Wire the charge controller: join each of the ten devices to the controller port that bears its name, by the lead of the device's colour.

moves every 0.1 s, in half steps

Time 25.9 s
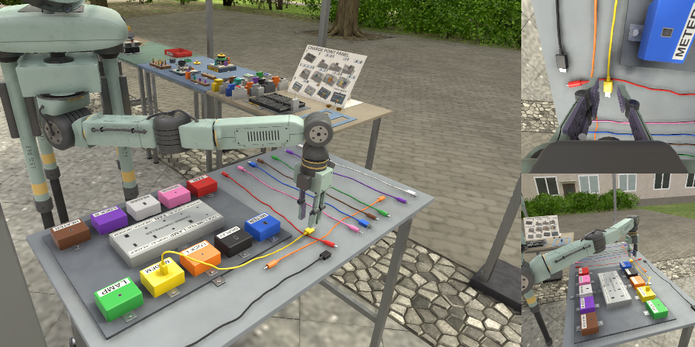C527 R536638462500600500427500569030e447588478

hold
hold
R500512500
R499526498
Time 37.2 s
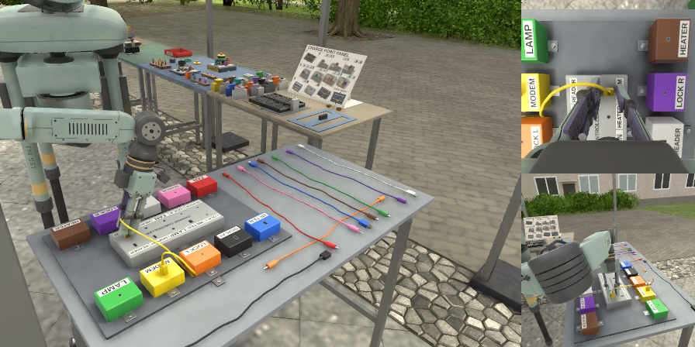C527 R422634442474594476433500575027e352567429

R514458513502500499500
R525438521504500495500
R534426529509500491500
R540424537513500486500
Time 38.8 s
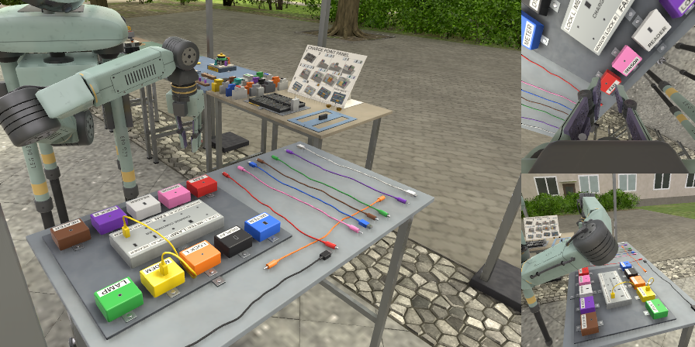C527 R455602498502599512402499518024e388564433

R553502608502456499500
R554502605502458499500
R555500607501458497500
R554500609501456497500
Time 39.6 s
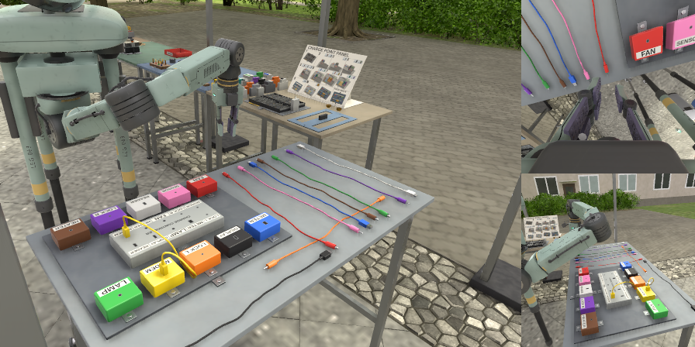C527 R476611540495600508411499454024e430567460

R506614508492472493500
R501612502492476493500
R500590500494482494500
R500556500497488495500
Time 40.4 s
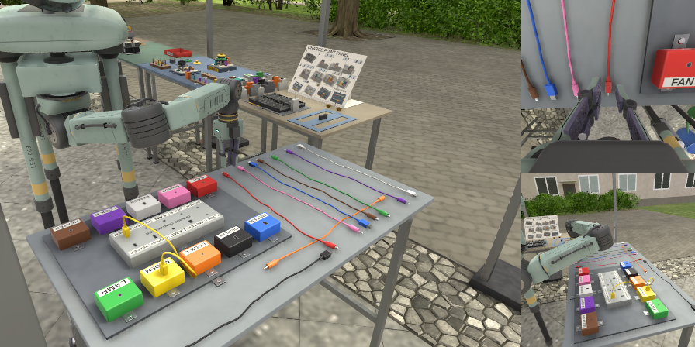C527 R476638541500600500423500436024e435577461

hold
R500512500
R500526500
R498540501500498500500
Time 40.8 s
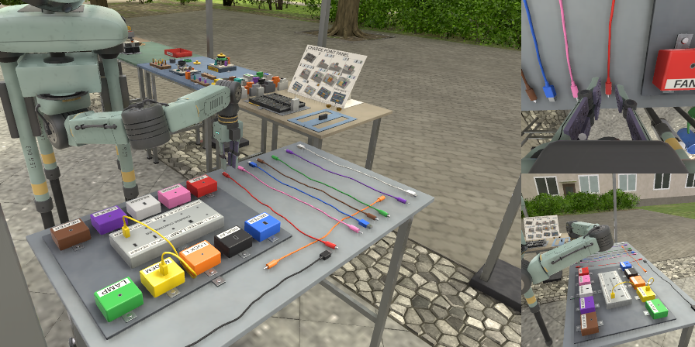C527 R476641541500600500423500436024e435579461

R498544501
R500538500
R500526500
R500514500
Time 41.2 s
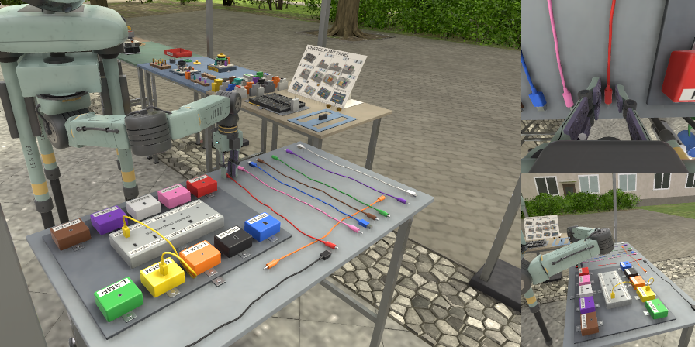C527 R476649541500600500424500435024e436582460

R500506500500500500486
hold
hold
hold
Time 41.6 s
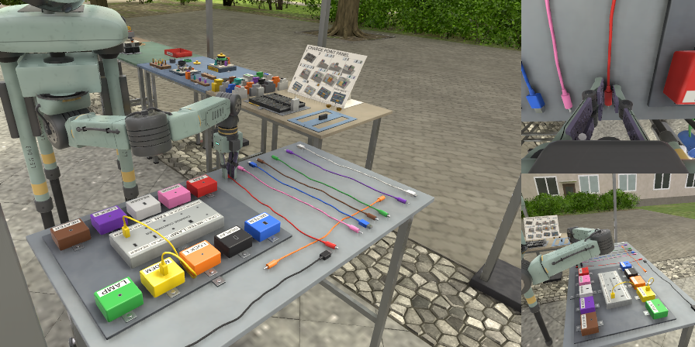C527 R476650541500600500424500435012e436583460

hold
hold
R500486500497500499497
R499468498496500497500
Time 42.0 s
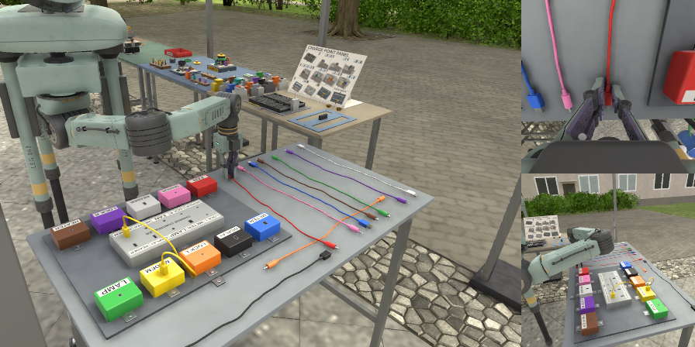C527 R476649541500600500424500435012e436582461

R497440495495498496500
R493420483492498493500
R480426454487500489500
R468448424484500488500
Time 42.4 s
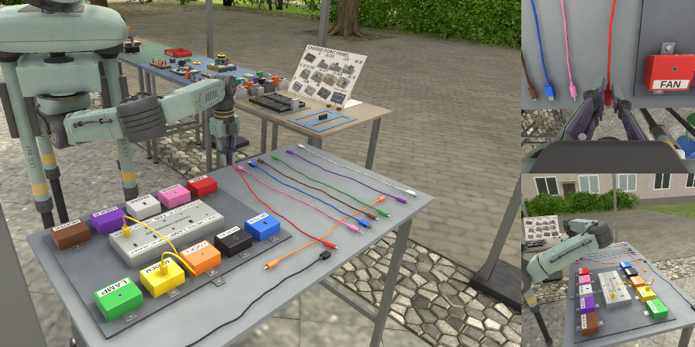C527 R474634537506600494424500435012e432572459

R462474404484498488500
R459490397484498488500
R457498394484500488500
R456500392484500488500
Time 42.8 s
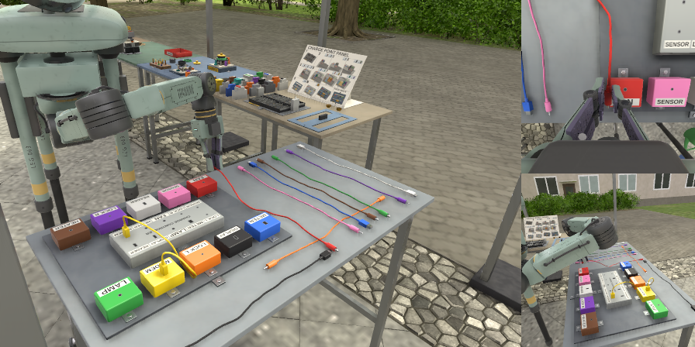C527 R466630515516597483425501434012e415567445

R457500394484498488500
R460504399484498488500
R465518414485500490500
R473534437486500491500
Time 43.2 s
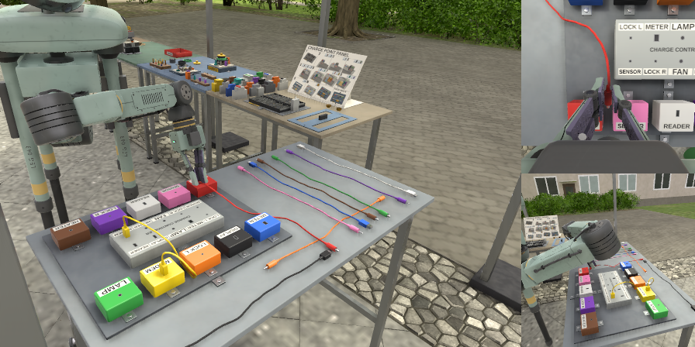C527 R457632494525593473426501433012e395566434

R482542466490500494500e478518484
R489540497e506518494
R491524509500500500500
R492502511504500503500
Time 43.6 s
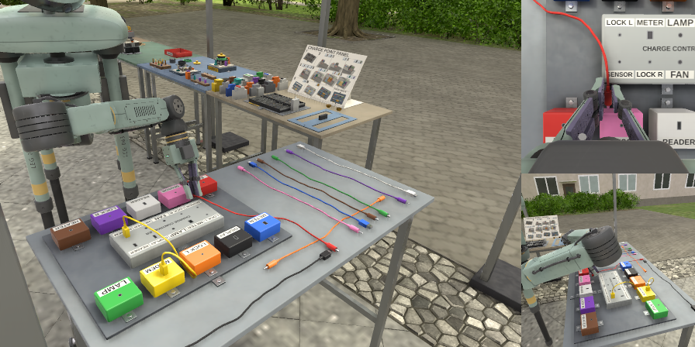C527 R454639491528591469426500433012e393569432

R491488509506500508500
R491484509510500510500
R490486510513500511500
R485488515513500511500
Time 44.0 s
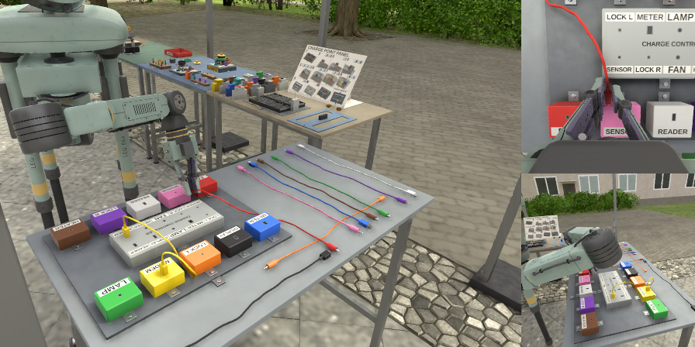C527 R453637492523594475426500433012e391570431

R484492517513500511500
R488492516510500510490
R493476508508498507500
R495458496504496503500
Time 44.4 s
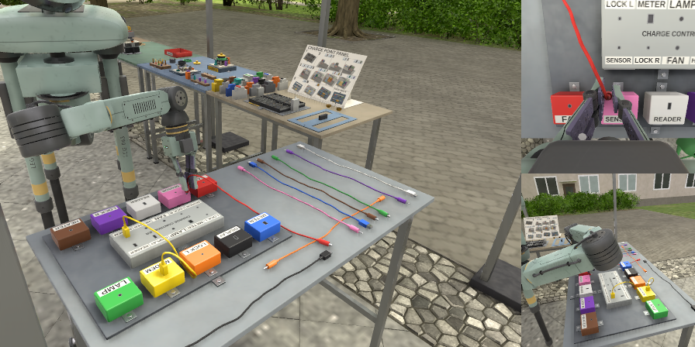C527 R450634495517597482426500433012e390571431

R492446459500492500500
R483448421497488499500
R476468395499486498500
R471490382496486497500
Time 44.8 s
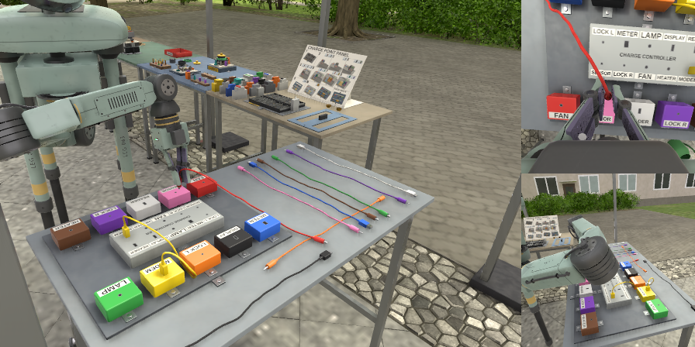C527 R447624480519597483432501427011e372574426

R470512385496488497500
R473526399497488499500
R484532436
R495530473497498499500
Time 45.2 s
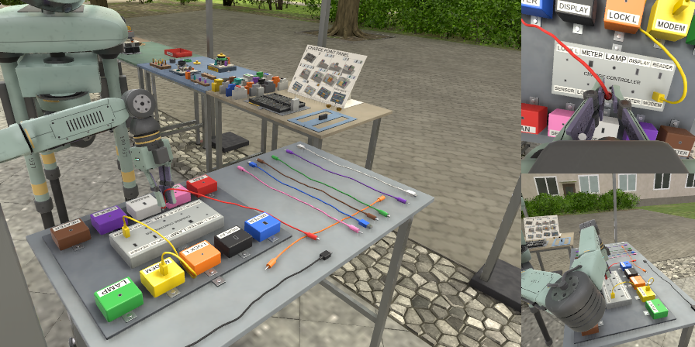C527 R441628459521596484438501422011e352585424

R500522496
R500514500
hold
R500504500
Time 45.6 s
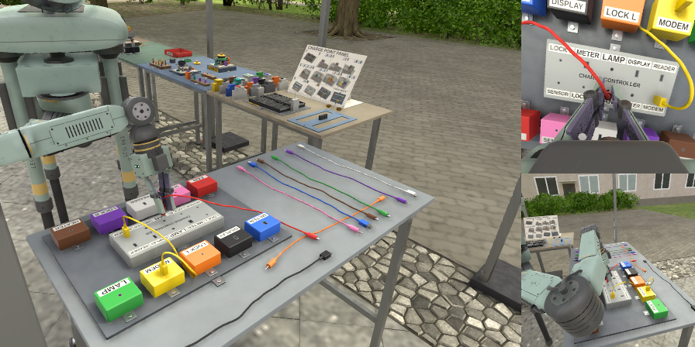C527 R441631459522596483438500422011e351586424

hold
hold
hold
hold
R501500502499500498500
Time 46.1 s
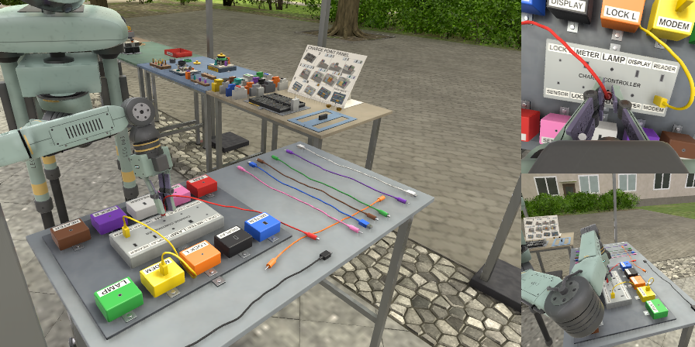C527 R441631459522596483438500422011e351586424

R501502502494500494500
R499504503492500489500
R496506502490500485500
R496506502489500488500
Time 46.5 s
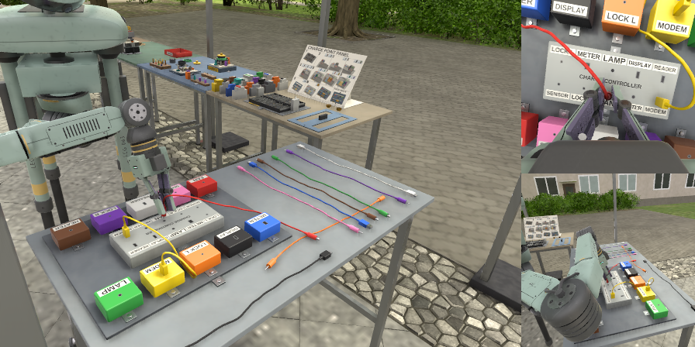C527 R441632459529593478438500422011e349587424

R498506501494500492500
R500508500497500495500
R500510500499500498500
R500512500
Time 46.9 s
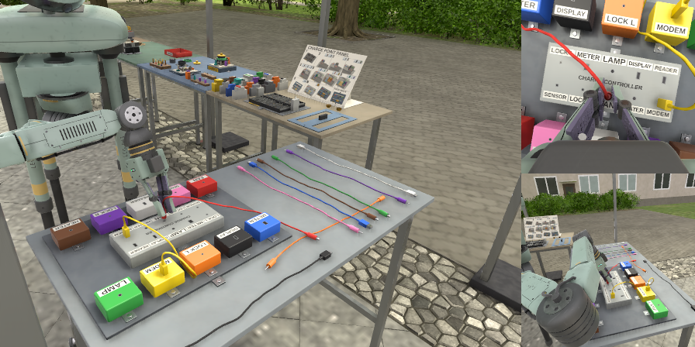C527 R441634459533591474438500422011e347588424

R501512502
R500512500
R500516500e502512499
R500518500e501516497
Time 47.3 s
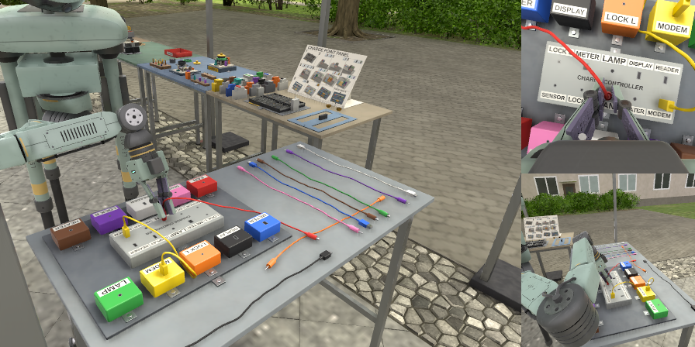C527 R441635459533591474438500422011e347589424

R500518500
R501518502
R501518502
R500520500
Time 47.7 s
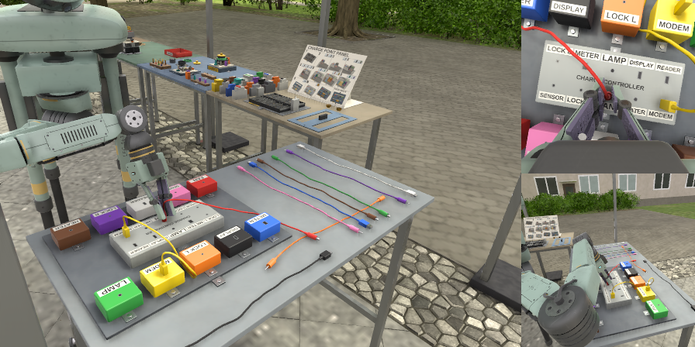C527 R441636459533591474438500422011e347590424

R500522500
R502500499501500502500
hold
hold
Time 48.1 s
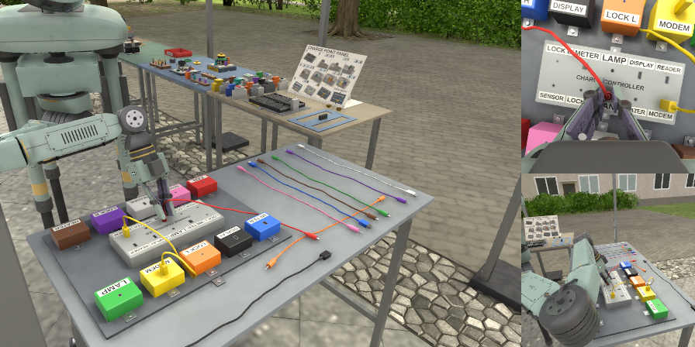C527 R441636459532591474438500422011e347590424

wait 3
R501498502
R501496502
hold
hold
R500500500
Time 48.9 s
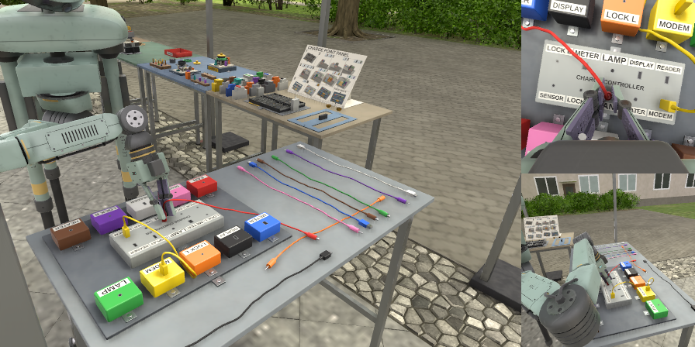C527 R441636459532591474438500422011e348589424

hold
hold
hold
R500500500500500500510
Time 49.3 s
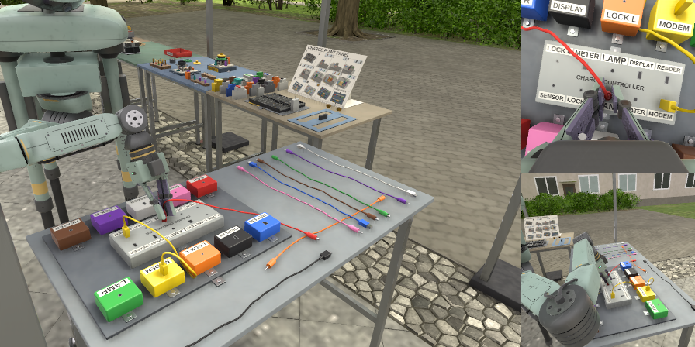C527 R441636459532591474438500422011e347590424

hold
hold
R500500500
R498494501
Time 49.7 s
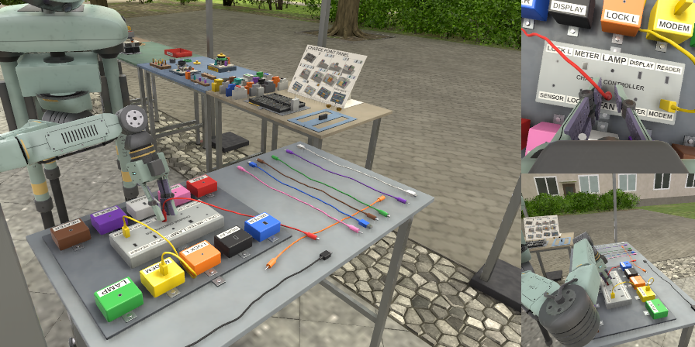C527 R441636459532591474438500422021e347590424

R494484506
R488468511
R480448518501500502500
R471438522505500504500
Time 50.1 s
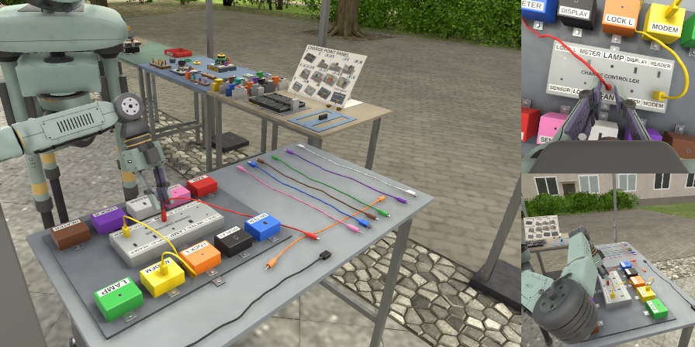C527 R438627462532591475438500422021e347586424

R463434529507500510500
R463434529509500513500
R470430525508500511500
R478432518507500510500
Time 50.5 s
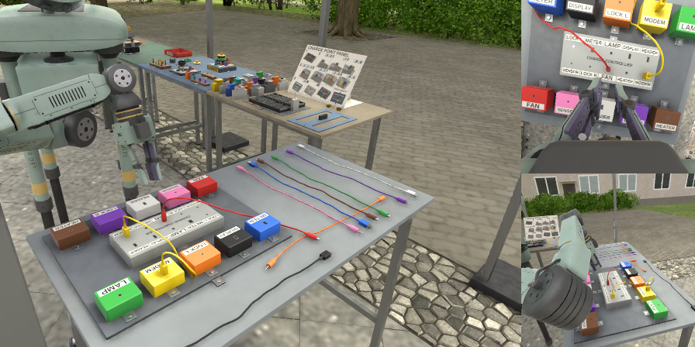C527 R431613468525595480438500422021e346578426

R489448508
R496468502e493474508
R500488500e495482507
Re497492504
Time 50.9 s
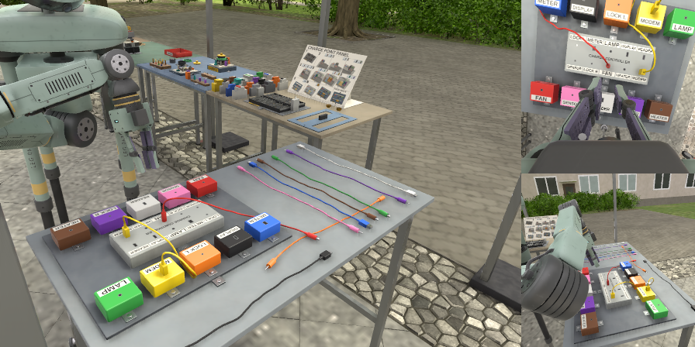C527 R430607468523595481438500422021e345572428

hold
R502500499
B500501500
B498507500
